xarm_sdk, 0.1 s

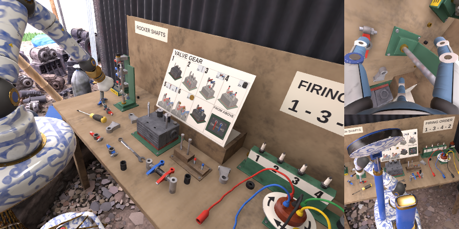R 548 277 83, 52 2 -85, 85 -10 52, 142, tips 0 -82 147, 70 41 147, -71 41 147. Base. Camera 85 -620 609, 61 58 -54, 72 -69 7
arm.set_servo_cartesian([548.2, 276.6, 83.0, 148.8, -3.9, 85.6])
arm.set_gripper_position(850)
arm.move_thumb(0.0, -81.7, 146.7)
arm.move_index(70.3, 41.0, 146.8)
arm.move_middle(-70.5, 40.6, 146.6)
base.move(0.0, 0.0, 0.0)

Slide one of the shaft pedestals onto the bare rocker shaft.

arm.set_servo_cartesian([543.8, 275.7, 93.0, 148.8, -3.9, 85.6])
arm.set_gripper_position(760)
arm.move_thumb(0.0, -68.7, 146.6)
arm.move_index(61.6, 35.9, 146.8)
arm.move_middle(-61.2, 35.4, 146.7)
